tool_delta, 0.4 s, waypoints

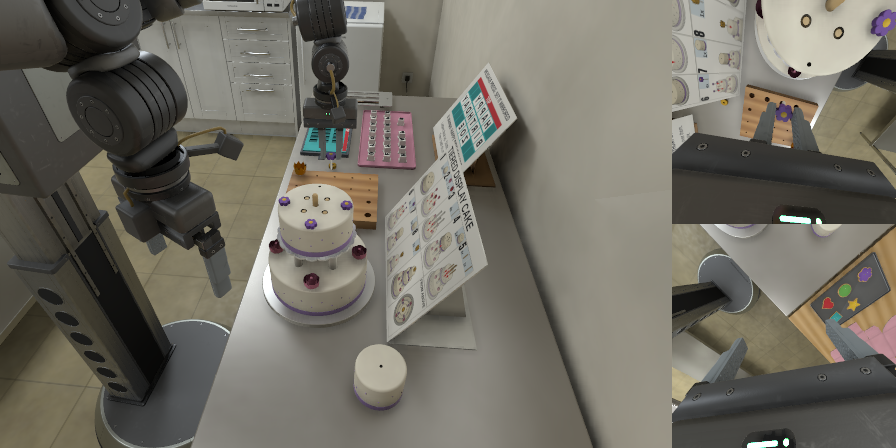R -183 366 341, 0 100 0, 82 0 -57, 110. L -11 485 792, 0 100 0, -100 0 5, 23. Base. Camera 1579, 0 66 75, 100 0 0

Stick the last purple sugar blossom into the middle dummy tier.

R500500500 L560523490500500500498 B500500500
